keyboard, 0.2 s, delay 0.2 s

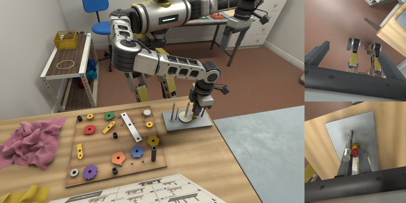R 206 514 457, 0 100 0, 16 0 -99, 15. L 371 315 692, 0 100 0, -84 0 -55, 110. Base. Camera 571, 2 71 71, 100 -2 0

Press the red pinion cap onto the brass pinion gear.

R> f2 z13
